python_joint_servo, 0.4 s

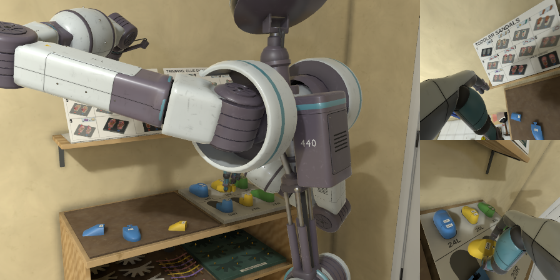R joints 10 27 4 122 -7 -106 80, 528 -468 109, 20 4 -98, 17 -99 -1, 25, tips 22 26 153, 22 87 155, 9 56 79. L joints 119 41 -89 113 74 -86 73, 648 67 521, 0 0 -100, -100 0 0, 119, tips 22 14 152, 30 -130 154, 6 -130 154. Torso joints 558. Camera -485 877 688, 63 -75 -22, -77 -64 0
right.servo_j([0.172, 0.476, 0.074, 2.125, -0.123, -1.855, 1.402])
right.gripper.move(0.025)
right.move_thumb(0.022, 0.026, 0.153)
right.move_index(0.022, 0.087, 0.155)
right.move_middle(0.009, 0.056, 0.079)
left.servo_j([2.069, 0.714, -1.545, 1.976, 1.283, -1.500, 1.270])
left.gripper.move(0.119)
left.move_thumb(0.022, 0.014, 0.152)
left.move_index(0.030, -0.130, 0.154)
left.move_middle(0.006, -0.130, 0.154)
torso.move(0.558)

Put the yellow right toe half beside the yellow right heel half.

right.servo_j([0.251, 0.390, 0.130, 2.034, -0.314, -2.010, 1.511])
right.gripper.move(0.010)
right.move_thumb(0.024, 0.050, 0.147)
right.move_index(0.026, 0.063, 0.148)
left.servo_j([2.072, 0.715, -1.543, 1.977, 1.284, -1.501, 1.270])
